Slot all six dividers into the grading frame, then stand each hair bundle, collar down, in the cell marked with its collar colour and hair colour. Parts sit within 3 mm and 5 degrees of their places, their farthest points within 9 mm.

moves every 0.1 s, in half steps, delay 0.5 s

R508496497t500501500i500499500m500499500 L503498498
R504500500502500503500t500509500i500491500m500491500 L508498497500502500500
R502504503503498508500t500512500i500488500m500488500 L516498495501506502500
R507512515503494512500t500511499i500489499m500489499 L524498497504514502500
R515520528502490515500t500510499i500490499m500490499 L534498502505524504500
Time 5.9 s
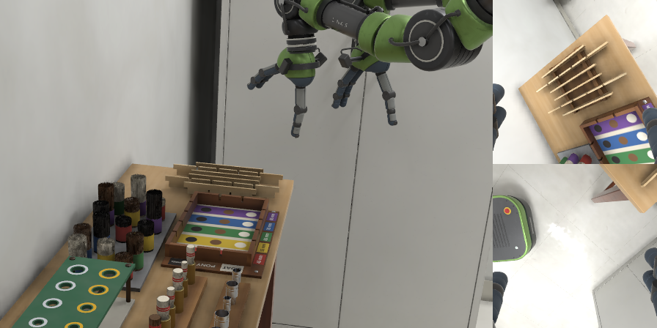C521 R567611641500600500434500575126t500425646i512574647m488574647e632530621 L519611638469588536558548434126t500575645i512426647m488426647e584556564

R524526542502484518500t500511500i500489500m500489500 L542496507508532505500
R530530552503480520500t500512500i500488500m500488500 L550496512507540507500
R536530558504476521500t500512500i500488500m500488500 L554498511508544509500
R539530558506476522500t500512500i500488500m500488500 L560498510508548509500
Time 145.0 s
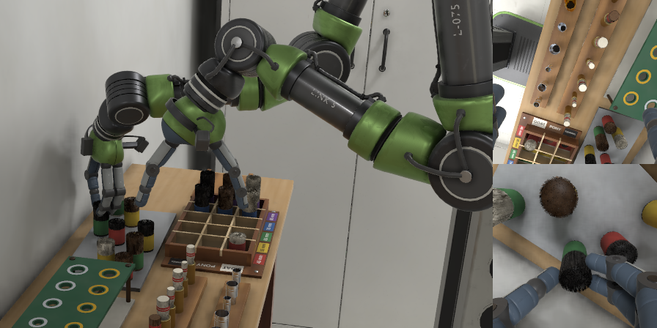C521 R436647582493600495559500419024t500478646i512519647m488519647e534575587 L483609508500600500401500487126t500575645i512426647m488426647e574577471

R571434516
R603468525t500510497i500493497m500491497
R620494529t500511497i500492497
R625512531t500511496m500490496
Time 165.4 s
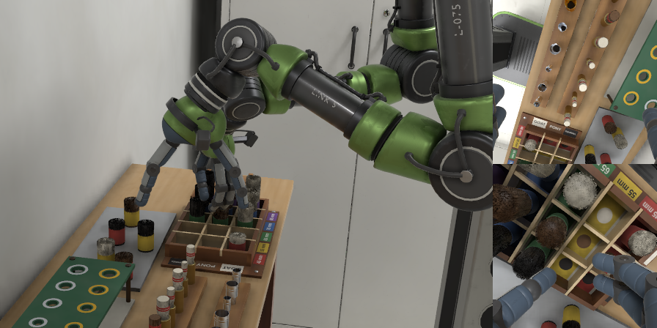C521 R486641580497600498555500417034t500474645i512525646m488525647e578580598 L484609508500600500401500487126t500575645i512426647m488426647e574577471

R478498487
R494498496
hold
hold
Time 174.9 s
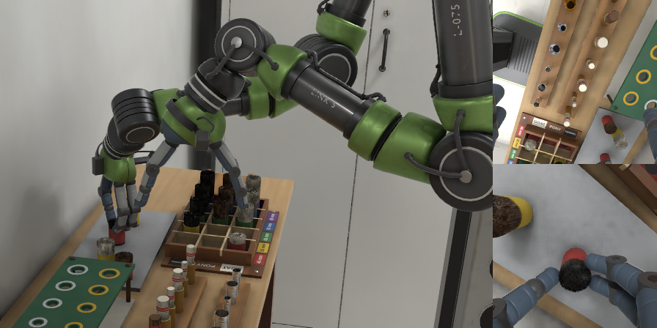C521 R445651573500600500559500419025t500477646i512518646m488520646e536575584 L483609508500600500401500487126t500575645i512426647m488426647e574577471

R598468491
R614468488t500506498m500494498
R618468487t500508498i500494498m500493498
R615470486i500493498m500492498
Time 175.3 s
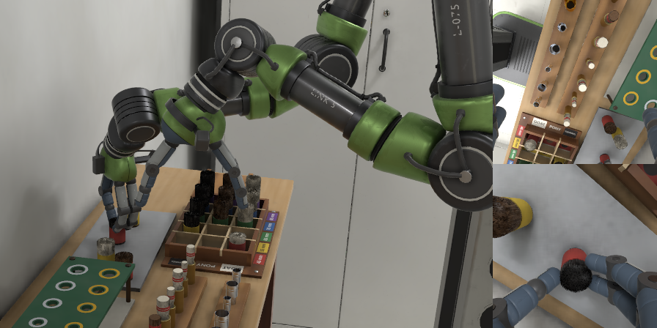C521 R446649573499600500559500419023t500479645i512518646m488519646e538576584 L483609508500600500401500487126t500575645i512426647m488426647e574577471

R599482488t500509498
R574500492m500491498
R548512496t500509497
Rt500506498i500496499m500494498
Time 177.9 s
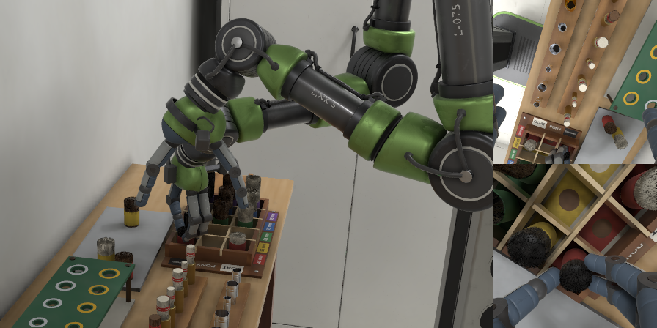C521 R478652569499600500559500419022t500479645i512517646m488518646e564580592 L484609508500600500401500487126t500575645i512426647m488426647e574577471

Rt500499500i500504500m500503500
hold
R503484501t500499500
R503462501
R494450491500492500500
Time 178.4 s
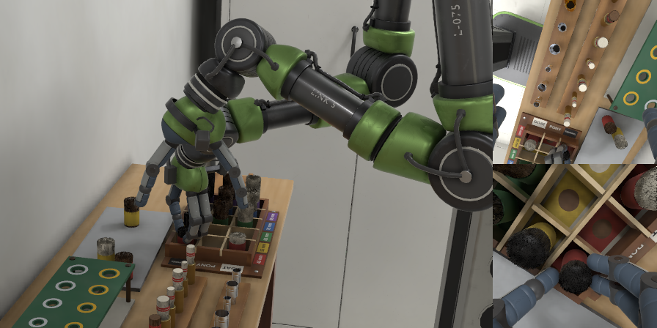C521 R478652569500600500559500419030t500475645i512521646m488522646e564580592 L483609508500600500401500487126t500575645i512426647m488426647e574577471

R481454475500478500500
R468468459500464500500
R458482450500456500500
R454490445500454500500
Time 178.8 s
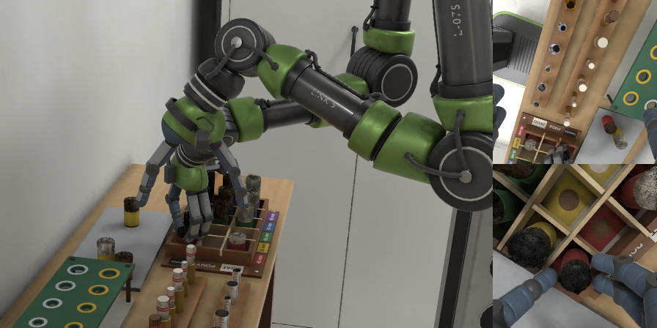C521 R478651569500600500559500419033t500474645i512524646m488524646e564580592 L483609508500600500401500487126t500575645i512426647m488426647e574577471

R453494443500452500500
R453494443500452500500
R456496444500450500500
R454496445498452501500
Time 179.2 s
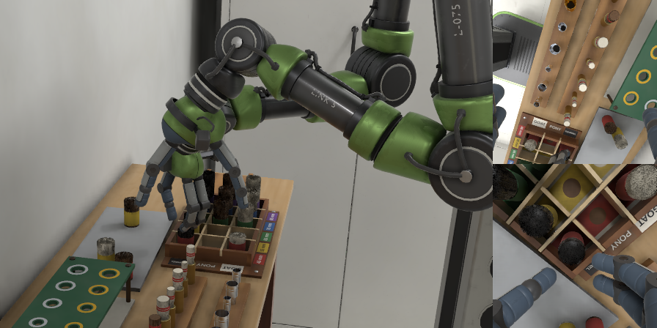C521 R473644564500600500571500430034t500474645i512524646m488524646e562580591 L484609508500600500401500487126t500575645i512426647m488426647e574577471

R453494443498452501500
R456494444498452501500
R456494444501452502500
R461496451501456502500
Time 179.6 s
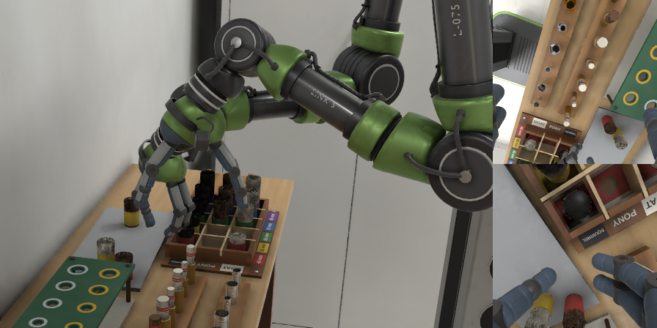C521 R466643556500600500586500448034t500474645i512524646m488524646e558580589 L483609508500600500401500487126t500575645i512426647m488426647e574577471

R468496459501464502500
R478496472498476501500
hold
R496498495498494501500
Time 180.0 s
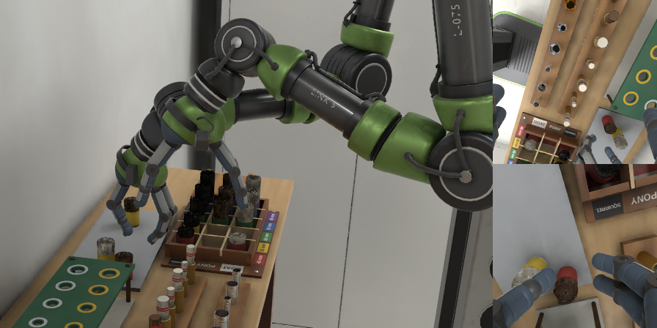C521 R458643546500600500597500477034t500474645i512524646m488524646e550579584 L483609508500600500401500487126t500575645i512426647m488426647e574577471

hold
hold
hold
R503516501
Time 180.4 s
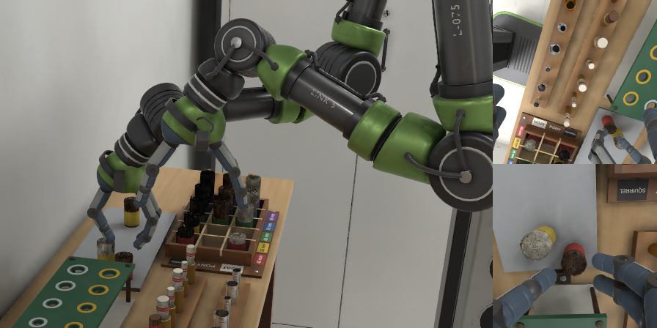C521 R453642540500600500600500492034t500474645i512524646m488524646e546578582 L483609508500600500401500487126t500575645i512426647m488426647e574577471

R504534500
R504546500
R504546500
R503532501
hold
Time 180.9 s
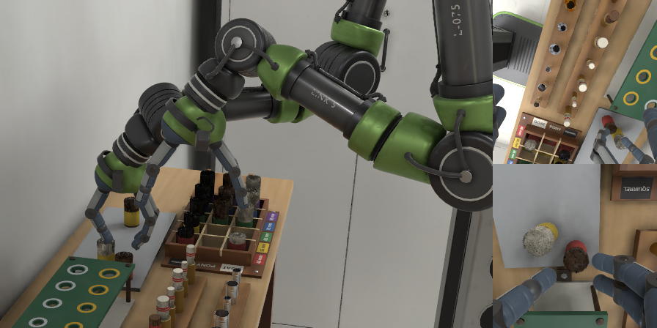C521 R453642540500600500600500494034t500474645i512524646m488524646e545577581 L483609508500600500401500487126t500575645i512426647m488426647e574577471

hold
hold
R502500499
hold
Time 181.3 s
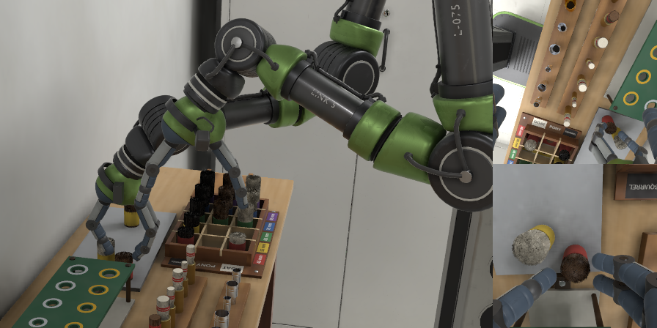C521 R453649540500600500600500494034t500474645i512524646m488524646e545577581 L483609508500600500401500487126t500575645i512426647m488426647e574577471

hold
Rt500504500i500496500m500496500
R503498501
Rt500504500m500496500
Rt500504500i500496500m500496500
Rt500504500m500496500
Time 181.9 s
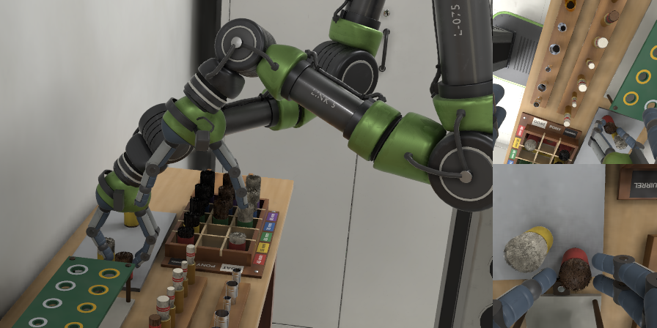C521 R453651540500600500600500494034t500474645i512524646m488524646e544577581 L483609508500600500401500487126t500575645i512426647m488426647e574577471

Rt500499500i500496500m500495500
Rt500502499i500499500m500499499
Rt500507498i500497499m500496499
Rt500512496i500495498m500494498
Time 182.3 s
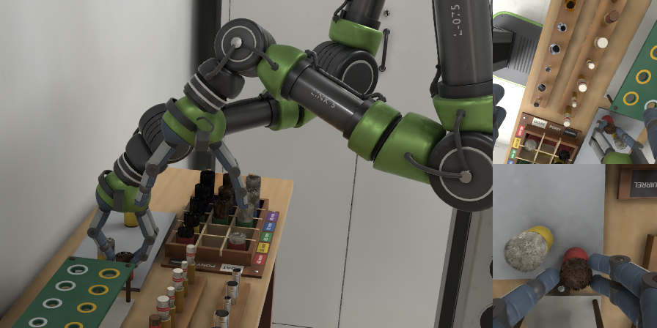C521 R453651540500600500600500494025t500478645i512520646m488520646e544577581 L483609508500600500401500487126t500575645i512426647m488426647e574577471

Ri500493498m500493498
R505492502500502500500t500510497i500492498m500491498
R509482507500508500500m500491497
R519474516500516500500i500492497
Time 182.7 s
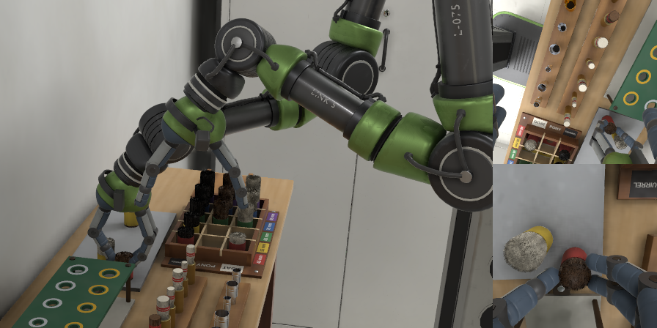C521 R453651540500600500600500494024t500479645i512519646m488519646e544577581 L483609508500600500401500487126t500575645i512426647m488426647e574577471

R534474525500528500500
R546478533500538500500
R552480537500544500500
R553480541500548500500
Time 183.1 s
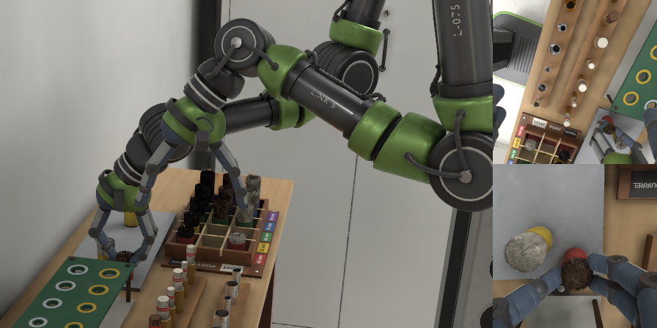C521 R454650540500600500600500493022t500480645i512519646m488519647e545577581 L483609508500600500401500487126t500575645i512426647m488426647e574577471

R553480541500548500500
R553482541500548500500
R555482540502546499500
R555482540502546499500
